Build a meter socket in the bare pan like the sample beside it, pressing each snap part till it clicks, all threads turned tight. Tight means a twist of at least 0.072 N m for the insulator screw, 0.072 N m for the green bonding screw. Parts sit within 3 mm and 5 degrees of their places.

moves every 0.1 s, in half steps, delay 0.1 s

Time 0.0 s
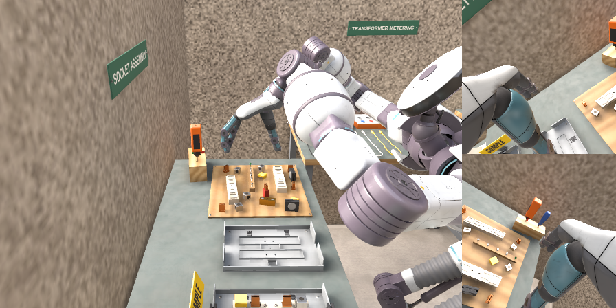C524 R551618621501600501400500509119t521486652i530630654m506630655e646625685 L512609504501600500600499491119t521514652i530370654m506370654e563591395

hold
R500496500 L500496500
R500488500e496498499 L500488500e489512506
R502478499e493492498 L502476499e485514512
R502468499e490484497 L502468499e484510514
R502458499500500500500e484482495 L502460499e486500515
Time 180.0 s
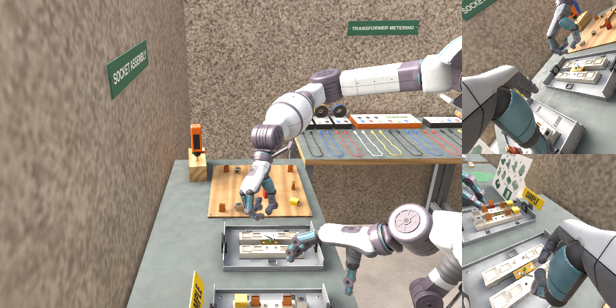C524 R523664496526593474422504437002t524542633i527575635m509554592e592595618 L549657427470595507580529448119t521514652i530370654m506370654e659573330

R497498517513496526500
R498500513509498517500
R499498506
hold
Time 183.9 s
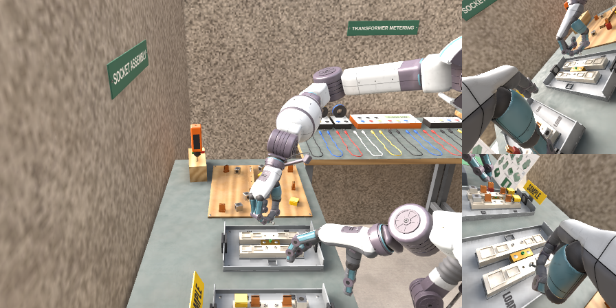C524 R526672503510598482424495435000t524548633i528565635m509554586e597594625 L549657427470595507580529448119t522514652i530370654m506370654e659573330

R505502609502496500500m500500497e552480562
R503500609502496500500
R504512603502494500500m500501498
R502528591
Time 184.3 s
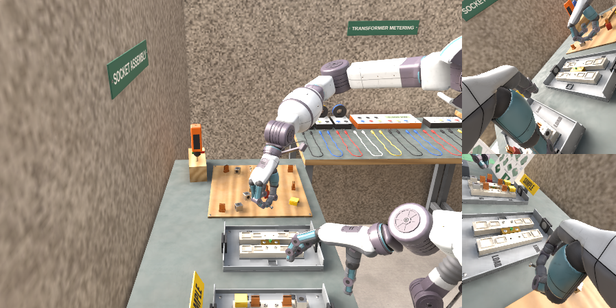C524 R527672525510598483426496433000t524548633i528565635m509554582e608590638 L549657427470595507580529448119t521514652i530370654m506370654e659573330

R504540566502496500500
R502546534e511512506
R500536510
R500524500
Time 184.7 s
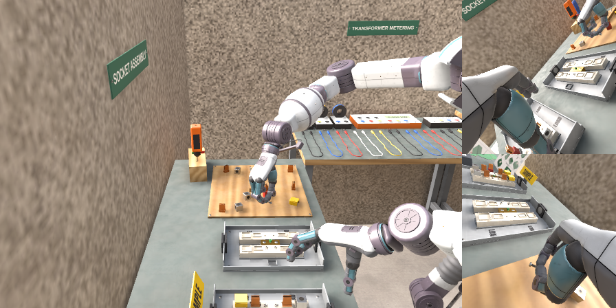C524 R528679539510598484428497431000t524548633i528565635m509555581e614592644 L549657427470595507580529448119t521514652i530370654m506370654e659573330

R500512500
hold
hold
hold
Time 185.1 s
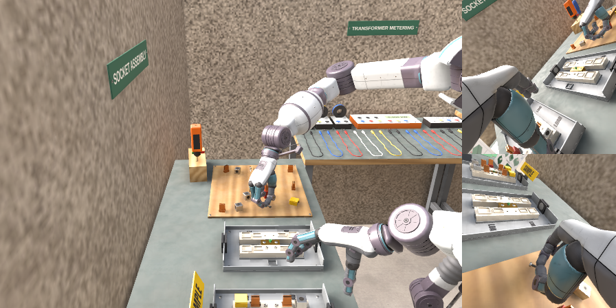C524 R527682539511598485428497431000t524548633i528565635m509555581e614593643 L549657427470595507580529448119t521514652i530370654m506370654e659573330

hold
R498512502490492492500
R498520502483486485500
R498522502483488487500
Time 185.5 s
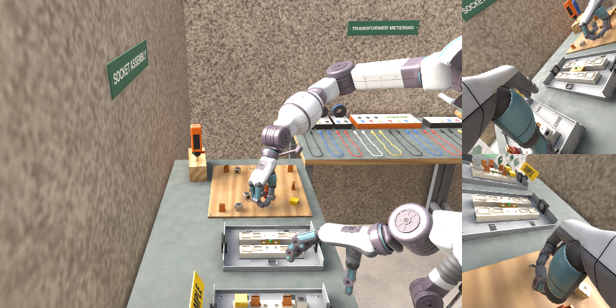C524 R528683539514597482430497429000t524548633i528565635m509555581e614596642 L549657427469595507580529448119t521514652i530370654m506370654e659573330

R498512498
hold
hold
R502502500
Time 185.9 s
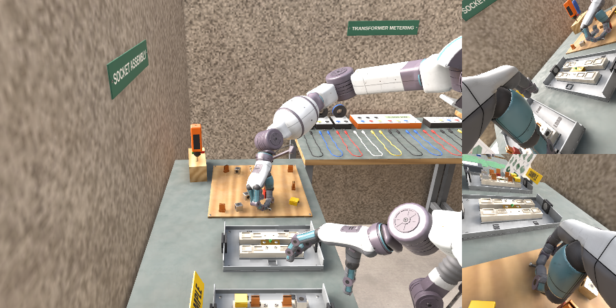C524 R527685539519595477432496427000t525548633i528565635m509555581e614599641 L549657427470595507580529448119t521514652i530370654m506370654e659573330

hold
hold
R500502500t500502499i500498499
Rt499500500i500499500
Rt500499500i500501500
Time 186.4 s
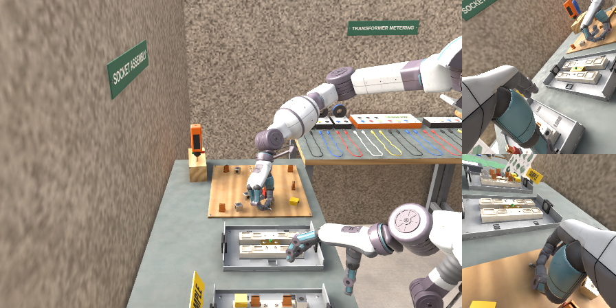C524 R528685539519596477432496427000t525548633i528565635m509555581e614599641 L549657427470595507580529448119t521514652i530370654m506370654e659573330

hold
Rt500498500i500502500
Rt500497500i500502500
Rt500493501i500505500m500500501
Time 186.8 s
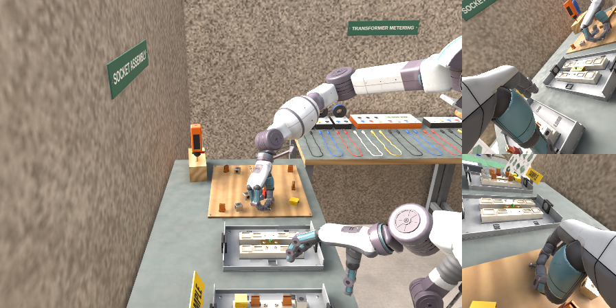C524 R528685539519596477432496427000t525548632i528567636m509555581e614599641 L549657427470595507580529448119t521514652i530370654m506370654e659573330

Rt500488502i499510500m500499506
Rt499486502i498510500m500500507
Rt499487501m500500508
Rt499490501m500500506
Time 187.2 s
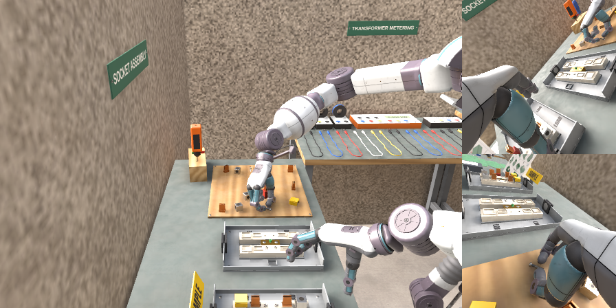C524 R528685539519596477432496427005t525539633i527576636m509554586e614599641 L549657427470595507580529448119t522514652i530370654m506370654e659573330

hold
Rt499496500m500500502
Rt499498500m500500501
Rt499500500m500500501
Rt499501500
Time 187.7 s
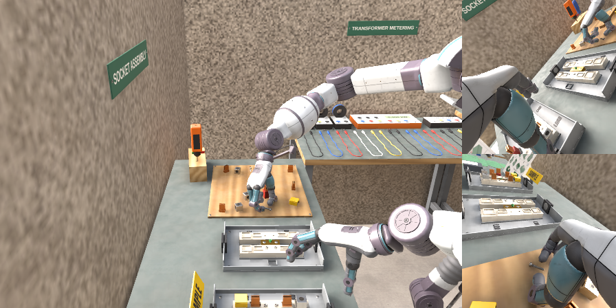C524 R528685539519596477432496427014t524532632i526579636m509554592e614599641 L549657427470595507580529448119t521514652i530370654m506370654e659573330

Rt500502500
Rt500502500
Rt500503500
hold
Rt499502500
Rt499501501
Rt499501502
hold
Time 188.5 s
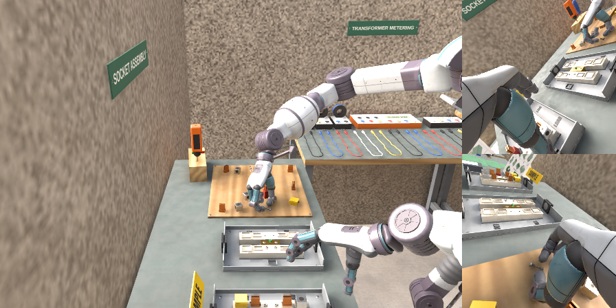C524 R528685539519596477432496427010t524536632i526579636m509554593e614599641 L549657427470595507580529448119t521514652i530370654m506370654e659573330

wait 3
R500502500
R500500500
R500494500
R500490498503500504500
R502484498510502512500
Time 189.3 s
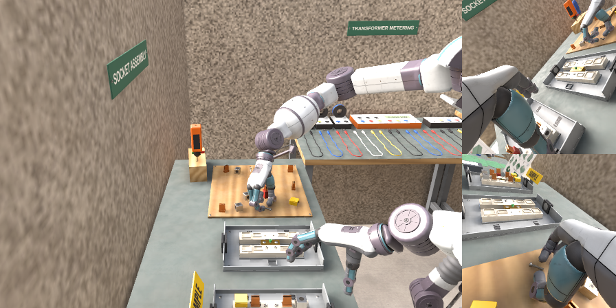C524 R528685539519596477432496427009t524537634i526579636m509554593e614599641 L549657427470595507580529448119t521514652i530370654m506370654e659573330

R504486497518502519500t501501500e496456509
R507486495523502524500t501502500
R507488495523502526500
R509492494523502526500
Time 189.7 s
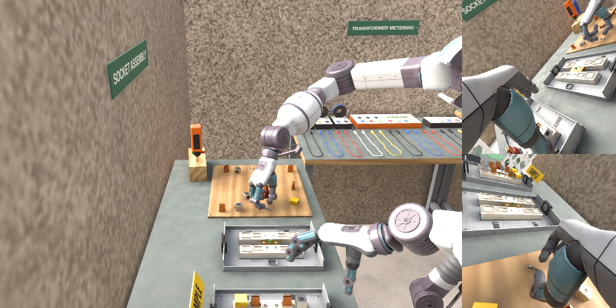C524 R528682539505599489432496427008t524538634i526579636m509554593e613590643 L549657427469595507580529448119t521514652i530370654m506370654e659573330

R507494495523502526500
R509494494523502528500
R511496492523502528500
R513498492523502528500
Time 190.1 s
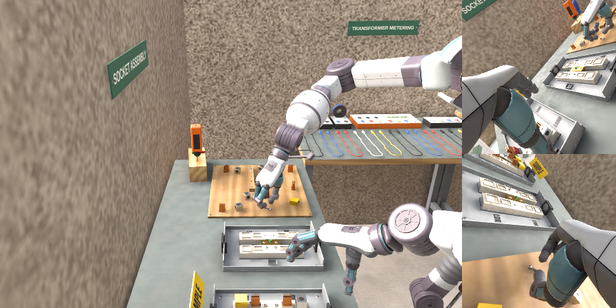C524 R529680538487599504432494427008t524538634i526579636m509554593e615593644 L549657427470595507580529448119t521514652i530370654m506370654e659573330

R512500490523502526500e501528492
R510500490523502524500
R507502493518502519500
R506502497510502512500
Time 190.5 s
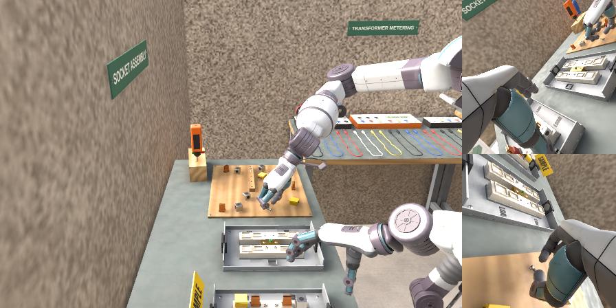C524 R530680537470594520432494427008t524538634i526579636m509554593e615598642 L549657427470595507580529448119t522514652i530370654m506370654e659573330

R502502500505500507500
R500500500
hold
hold
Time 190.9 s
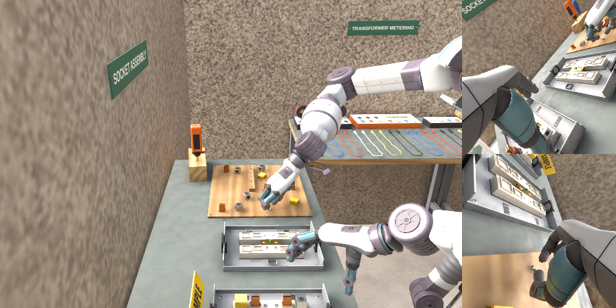C524 R531680537466591523432493427008t524538634i526579636m509554593e615600642 L549657427470595507580529448119t521514652i530370654m506370654e659573330

R498510498500498500500
R498520498500496500500
R498524500
R498518500
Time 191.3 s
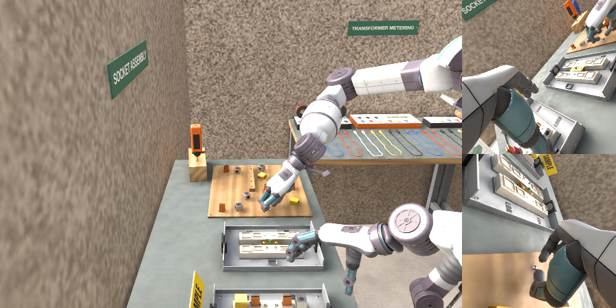C524 R530683537466591522433493426008t524538634i526579636m509554593e615601642 L549657427470595507580529448119t521514652i530370654m506370654e659573330

R500512500
hold
R500504500
hold
hold
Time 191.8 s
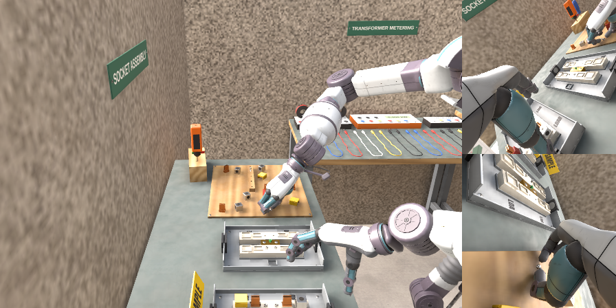C524 R530684537466591522433493426007t524539633i526578636m509554593e615602641 L549657427470595507580529448119t521514652i530370654m506370654e659573330

Rt500502500i500496500
Rt501503500i501495500
Ri501495500
Rt501503500i501495500
Rt500503500i500495500
Rt500503500i500495500
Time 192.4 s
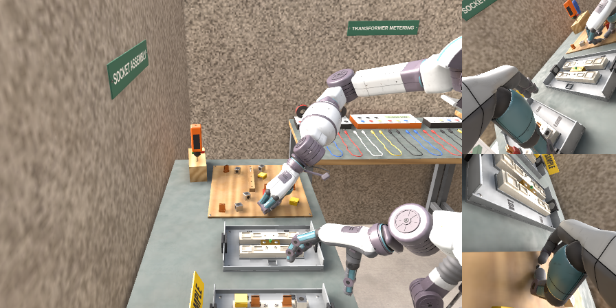C524 R530684537466591522433493426000t524543633i527572635m509554593e615602641 L549657427470595507580529448119t521514652i530370654m506370654e659573330

Rt500503500i501495500
Rt500504500i501495500
Rt500504500i501495500
Rt500500499i499500500
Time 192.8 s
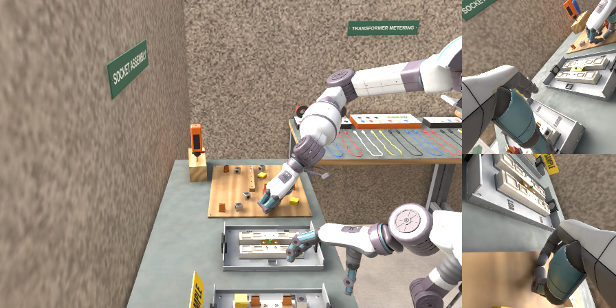C524 R530684537466591522433493426000t524545633i528568635m509554593e615602641 L549657427470595507580529448119t521514652i530370654m506370654e659573330

Rt500500499i500499499m500500498
Rm500500496
R500500502t500502499i500498499
R502490502i500498500m500500496
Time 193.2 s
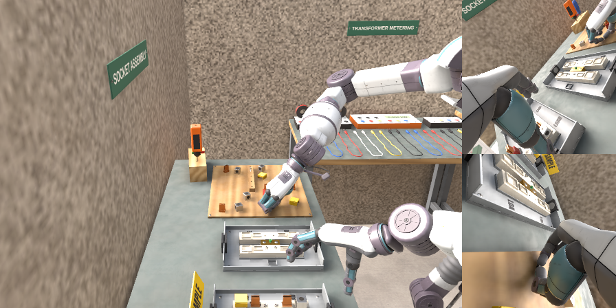C524 R530684537466591522433493426000t524545633i528568635m509554590e615602641 L549657427470595507580529448119t521514652i530370654m506370654e659573330

R500478500500500498500m500500497
R500466500497500496500m500500497e495472505
R498460498492500489500
R495454497484500480500
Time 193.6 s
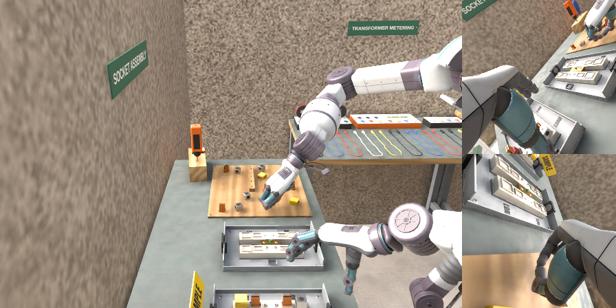C524 R530678536469593520433493426000t524545633i528567635m509554586e615597643 L549657427469595507580529448119t521514652i530370654m506370654e659573330

R494454489477500472500
R494458481474500468500
R495466470474500468500
R493474463474502468500
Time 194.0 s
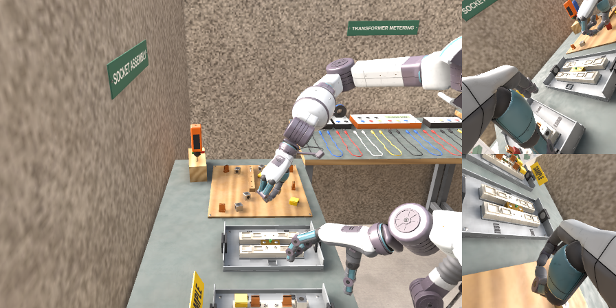C524 R530670532488599505432495427000t524545633i528567635m509554586e612589643 L549657427470595507580529448119t522514652i530370654m506370654e659573330

R495482458474502468500e472480481
R494488454472500468500e471490477
R494494456472500468500e475502476
R494496456472502468500
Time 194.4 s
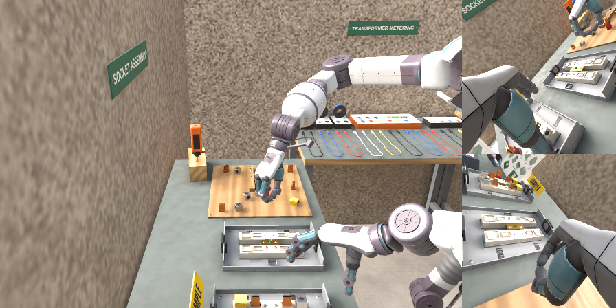C524 R530668524506599489430496428000t524545633i528567635m509554586e608586640 L549657427470595507580529448119t521514652i530370654m506370654e659573330

R496500454474502468500
R496502454474500470500
R498504454474500470500
R496504456472502468500
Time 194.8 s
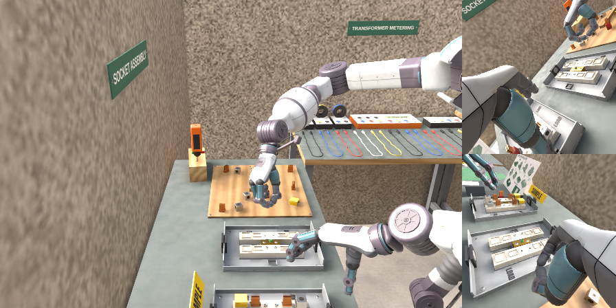C524 R530667514527592472429499429000t524545633i528567635m509554586e604592634 L549657427470595507580529448119t521514652i530370654m506370654e659573330

R496506454472502468500e488554466
R496506454472502468500
R498504454474500470500
R498506454474500470500
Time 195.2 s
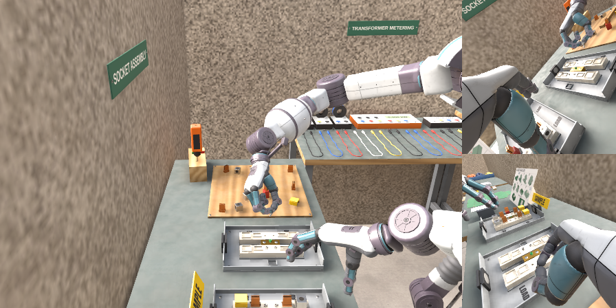C524 R530667503547575454429502430000t524545633i528567635m509554586e600605625 L549657427470595507580529448119t521514652i530370654m506370654e659573330

R498508454474502470500
R498514454474502468500
R499520462477502472500
R500532476482502479500e499548462
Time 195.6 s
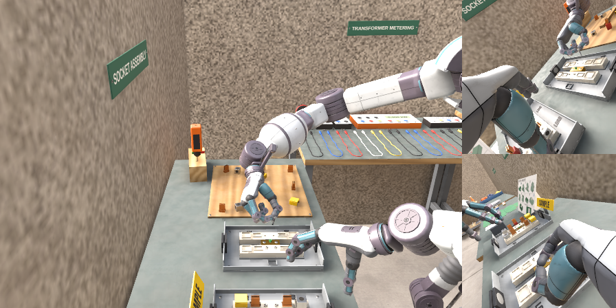C524 R530669494560555442429504430000t524545633i528567635m509554586e599618615 L549657427470595507580529448119t521514652i530370654m506370654e659573330

R498532490488502488500
R499522496
R500510498498500498500
hold
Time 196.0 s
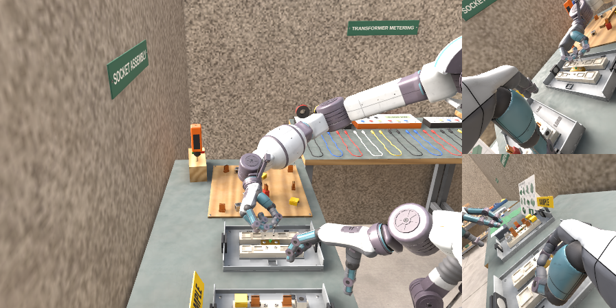C524 R530673492563548439429504430000t524545633i528567635m509554586e600622612 L549657427470595507580529448119t522514652i530370654m506370654e659573330

hold
hold
hold
R498502500500500488500
R496506501498500480500
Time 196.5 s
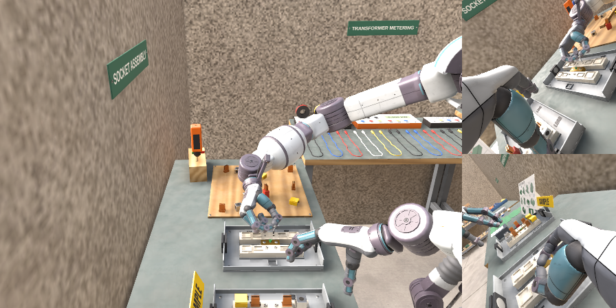C524 R530673492564547439429506430000t524545633i528567635m509554586e599623611 L549657427470595507580529448119t521514652i530370654m506370654e659573330

R498508500499500484500
R498508500
hold
R500502502500500500500
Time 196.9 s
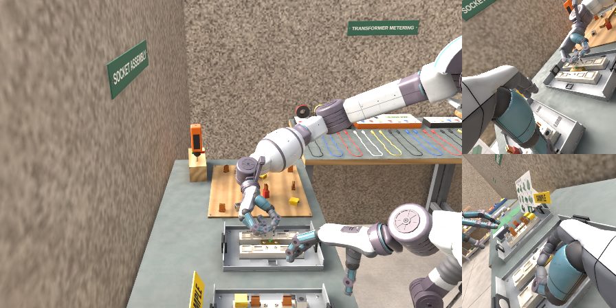C524 R529674492567541439429511430000t524545633i528567635m509554586e599624609 L549657427470595507580529448119t521514652i530370654m506370654e659573330

hold
hold
hold
R500500500500514500500
R502500502500530500500e531498549
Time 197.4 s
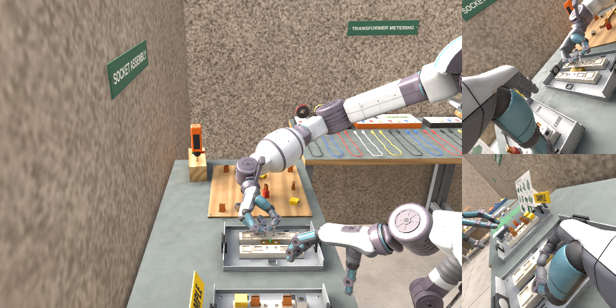C524 R529675493567541439429511430000t524545633i528567635m509554586e599624609 L549657427470595507580529448119t521514652i530370654m506370654e659573330

R505500507500540500500
R507496507498542500500
R505500505500542500500
R504502501500538500500
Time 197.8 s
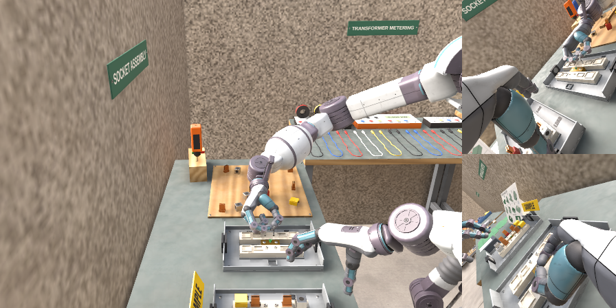C524 R529674493549541423414511451000t524545633i528567635m509554586e608623622 L549657427469595507580529448119t521514652i530370654m506370654e659573330

R502500502500528500500
R504502501498518500500
R500500500498510500500
hold
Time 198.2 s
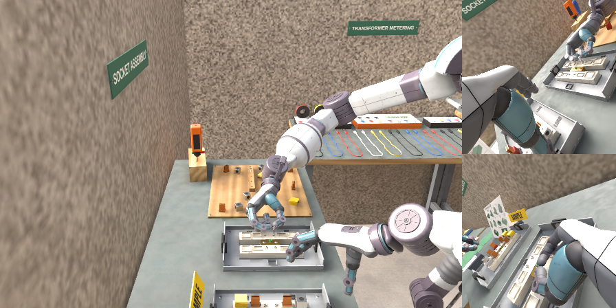C524 R529674492535541416407511466000t524545633i528567635m509554586e610621626 L549657427470595507580529448119t521514652i530370654m506370654e659573330

R500498500
hold
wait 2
R502502500
hold
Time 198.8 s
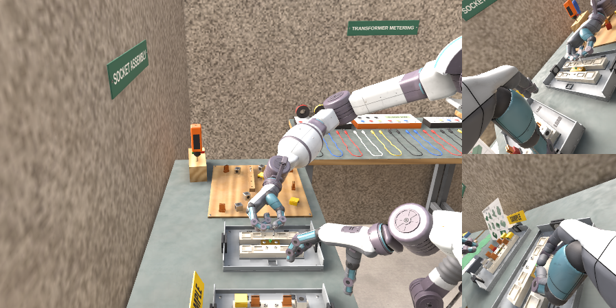C524 R529674492534541415406511468000t524545633i528567635m509554586e610621627 L549657427470595507580529448119t522514652i530370654m506370654e659573330

R502504500
R500504500
R500506500
hold
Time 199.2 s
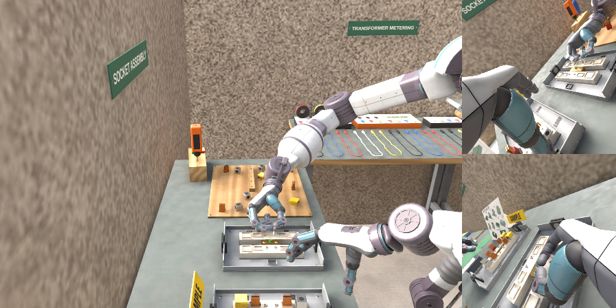C524 R530675492534541415406511468000t524545633i528567635m509554586e611622626 L549657427470595507580529448119t521514652i530370654m506370654e659573330

R500502500
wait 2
R500502500
R498504500
R498506500
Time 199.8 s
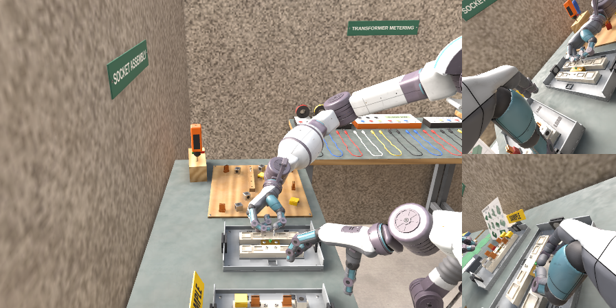C524 R530676492534541415406511468000t524545633i528567635m509554586e611622626 L549657427470595507580529448119t522514652i530370654m506370654e659573330

R500506500
R500506500
Re494494501
hold
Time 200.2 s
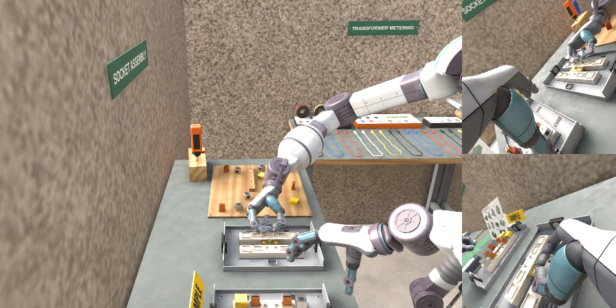C524 R529676492534541415406510468000t524545633i528567635m509554585e611622626 L549657427470595507580529448119t521514652i530370654m506370654e659573330

hold
hold
Rt501501500
Rt499500500i500499500
Rt500499500i500501500
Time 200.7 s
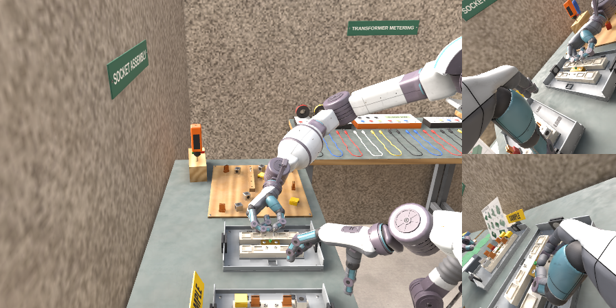C524 R529676492533542415406510468000t524545633i528567635m509554585e610621626 L549657427470595507580529448119t522514652i530370654m506370654e659573330

hold
Rt501498500i500502500
Rt500498500i499502500
Rt500495500i499506500
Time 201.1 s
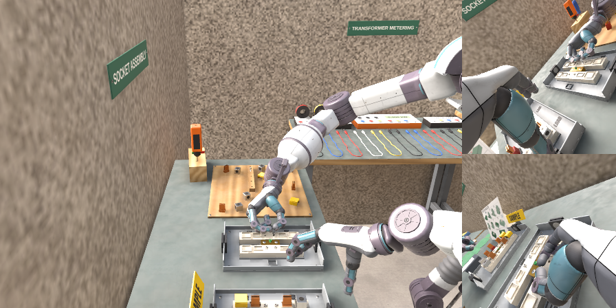C524 R529676492533542415406510468000t524544633i528568635m509554585e610621626 L549657427470595507580529448119t521514652i530370654m506370654e659573330

Rt500493500i499510500m500500503
Rt500495500m500499505
Rt500498500m500499506
Rm500501506
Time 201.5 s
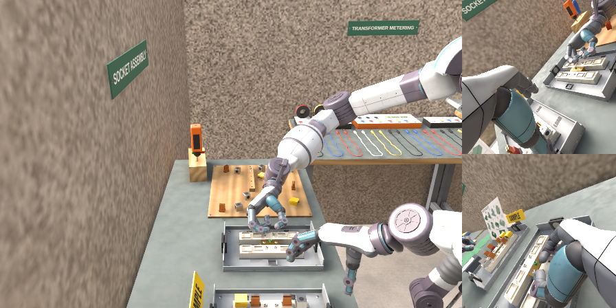C524 R529676493533542415406510468007t524538633i526578635m509553588e610621626 L549657427470595507580529448119t521514652i530370654m506370654e659573330

Rm500502506
Rm500503506
Rm500503505
R501504496m500503504
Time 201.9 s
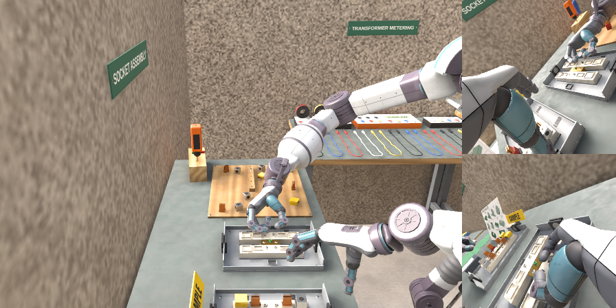C524 R529676493533542415406510468008t524538633i526579635m508553594e610621627 L549657427469595507580529448119t521514652i530370654m506370654e659573330

R501502496
Rm500502501
hold
hold
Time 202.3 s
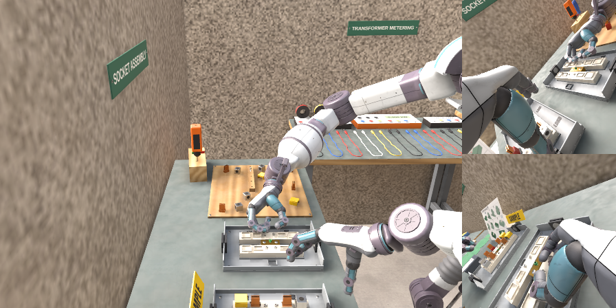C524 R529676493533542415406510468009t524538633i526579635m508556596e610621627 L549657427470595507580529448119t521514652i530370654m506370654e659573330

Rm500501500
Rm500500499
hold
Rm500500499
Rm500500499
R502500498m500499498
R502490498
R502478498
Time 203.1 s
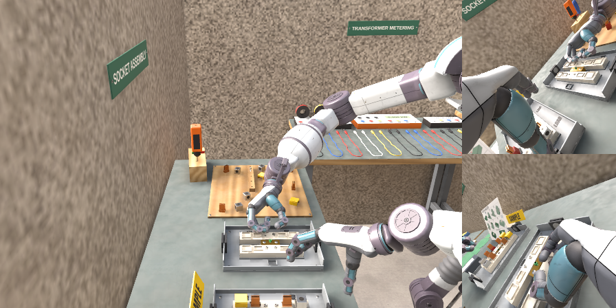C524 R529675492534541415406511468009t524538633i526579635m508555593e610620627 L549657427470595507580529448119t522514652i530370654m506370654e659573330

R500466500
R500458500
R500454500
R500460500
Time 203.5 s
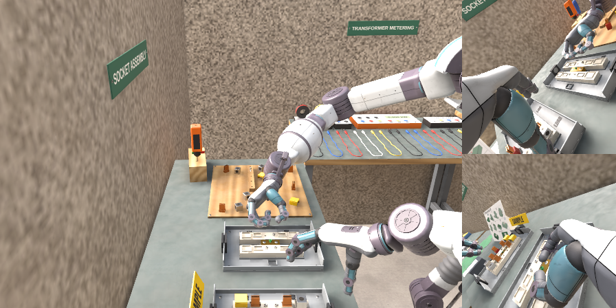C524 R530667492534541415406511468009t524538633i526579635m508555593e609615629 L549657427469595507580529448119t522514652i530370654m506370654e659573330

R500476502
R500490500
R500496500
hold
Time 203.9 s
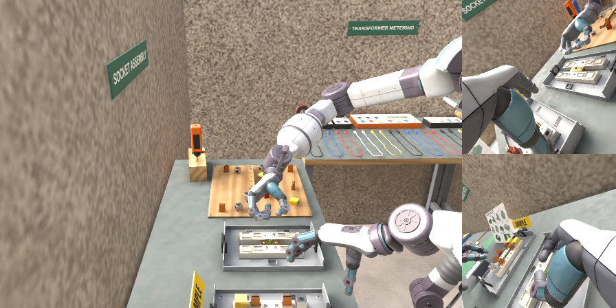C524 R530664492534541415406511468009t524538633i526579635m508555593e608612630 L549657427470595507580529448119t521514652i530370654m506370654e659573330

R500500500
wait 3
Rt500499502i499502503
Rt501492509i497512512
Rt501473519i496530519
Rt501461518i496542514
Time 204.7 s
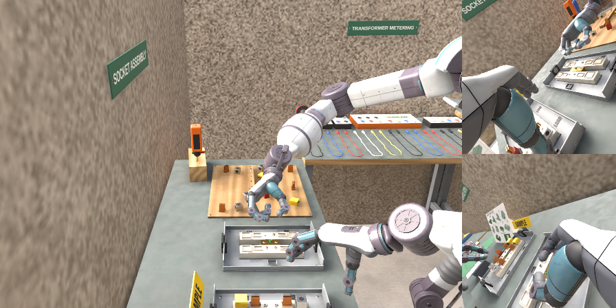C524 R529664492534541415406511468017t524533639i524586644m508555593e608613630 L549657427470595507580529448119t521514652i530370654m506370654e659573330

Rt499461510i499536505
Rt498474501i500518499
Rt497487498i500507498
Rt498494498
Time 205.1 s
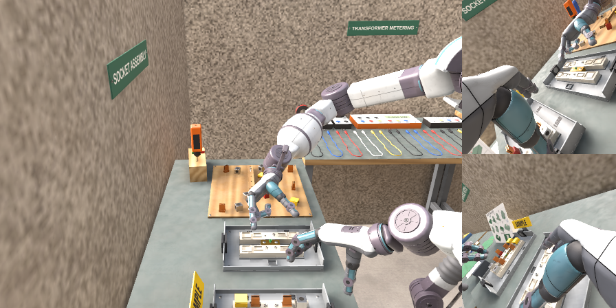C524 R529664492534541415406511468080t523491653i522627654m508555593e608613630 L549657427470595507580529448119t521514652i530370654m506370654e659573330

Rt499497499
hold
R499496518506500501500t500509501i500490502
R497486549515500505500t500513502i500486502
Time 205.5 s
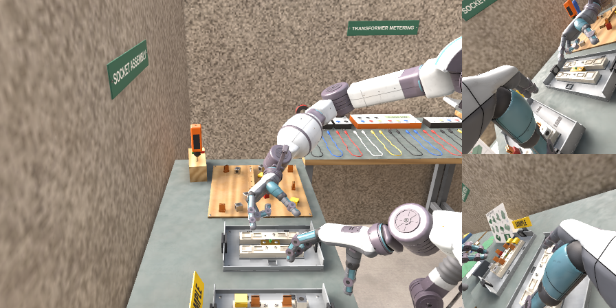C524 R529664492534541415406511468085t522487652i521629653m508555593e608613630 L549657427470595507580529448119t521514652i530370654m506370654e659573330

R490480581522500510500t500515501i500485501e506412546
R491486599526500511500t500512500i500488500
R491492607530500511500t500512500i500489500
R491496609530498511500t500511500i500489500
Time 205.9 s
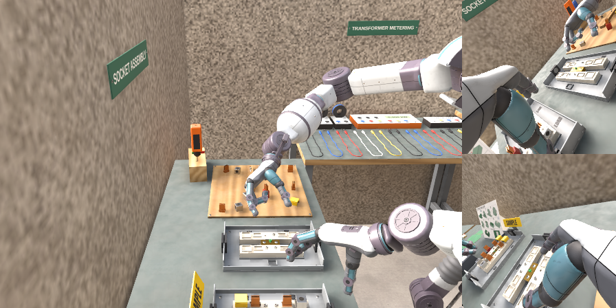C524 R528662509530556423405509470058t522504653i521611654m508555593e609599637 L549657427469595507580529448119t521514652i530370654m506370654e659572330

R489494608530498511500t500511500i500489500
R489496610530498511500t500511500i500489500e525432536
R489494610530500511500t499511500i500489500
R491496607530500511500t500510500i501489500
